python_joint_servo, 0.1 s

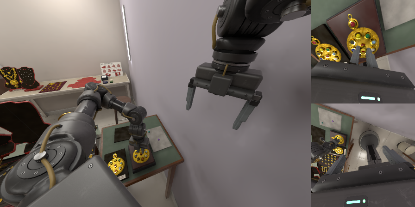R joints 158 -10 -117 90 -39 66 -154, 379 75 539, 0 0 -100, 0 -100 0, 110. L joints 87 60 -115 128 -68 -18 -1, 356 367 89, 0 0 -100, 40 -92 0, 20. Torso joints 883. Base. Camera 119 56 718, 65 52 -56, 62 -78 0
right.servo_j([2.759, -0.180, -2.043, 1.570, -0.681, 1.150, -2.690])
right.gripper.move(0.110)
left.servo_j([1.516, 1.039, -2.015, 2.228, -1.184, -0.313, -0.022])
left.gripper.move(0.020)
torso.move(0.883)
base.move(0.000, 0.000, 0.000)

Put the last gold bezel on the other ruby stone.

right.servo_j([2.759, -0.181, -2.043, 1.569, -0.682, 1.151, -2.689])
left.servo_j([1.473, 1.031, -2.018, 2.195, -1.153, -0.339, -0.055])
left.gripper.move(0.000)
